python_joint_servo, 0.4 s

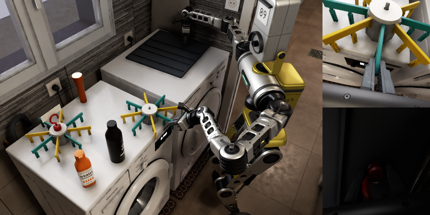R joints 82 91 -82 55 -89 90 -28, 283 -708 971, 0 0 -100, -15 -99 0, 37. L joints 91 45 -108 131 31 -52 -106, 437 49 973, 62 -44 -65, -58 -81 0, 7. Torso joints 426. Base. Camera 544 935 1915, -4 -72 -69, -100 6 0
right.servo_j([1.424, 1.594, -1.431, 0.956, -1.562, 1.565, -0.489])
right.gripper.move(0.037)
left.servo_j([1.594, 0.784, -1.882, 2.282, 0.544, -0.912, -1.856])
left.gripper.move(0.007)
torso.move(0.426)
base.move(0.000, 0.000, 0.000)

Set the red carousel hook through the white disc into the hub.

right.servo_j([1.436, 1.597, -1.411, 0.964, -1.580, 1.592, -0.484])
right.gripper.move(0.000)
left.servo_j([1.595, 0.783, -1.882, 2.281, 0.547, -0.912, -1.857])
left.gripper.move(0.006)
